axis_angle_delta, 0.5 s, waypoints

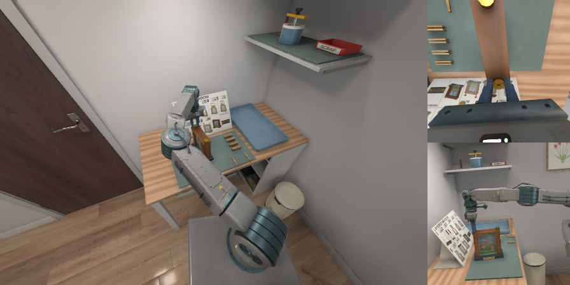R 703 159 208, 0 0 -100, -34 94 0, 25. Camera 2 140 810, 66 -9 -74, -14 -99 0

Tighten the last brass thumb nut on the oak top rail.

position: 0.0 -0.1 -0.3; rotation: 0.00 0.00 -1.00 12.1; gripper: 0.0
